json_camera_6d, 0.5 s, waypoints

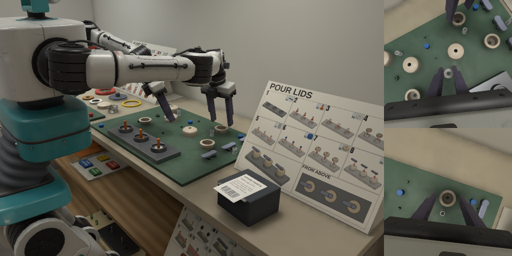R 117 -31 1272, 15 82 55, 78 24 -58, 68. L -85 -44 1256, 37 80 48, 35 36 -86, 26. Base. Camera 528, -1 -92 -39
{"right": {"position": [0.117, -0.031, 1.272], "rotation": [0.610, -0.516, 0.601, 0.777, 0.241, -0.581], "gripper": 0.068}, "left": {"position": [-0.085, -0.044, 1.256], "rotation": [0.862, -0.485, 0.150, 0.353, 0.360, -0.864], "gripper": 0.026}, "base": [0.000, 0.000, 0.000]}

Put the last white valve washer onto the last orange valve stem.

{"right": {"position": [0.116, -0.030, 1.273], "rotation": [0.610, -0.518, 0.599, 0.777, 0.242, -0.582], "gripper": 0.068}, "left": {"position": [-0.162, -0.032, 1.169], "rotation": [0.865, -0.477, 0.155, 0.353, 0.359, -0.864], "gripper": 0.019}, "base": [0.000, 0.000, 0.000]}
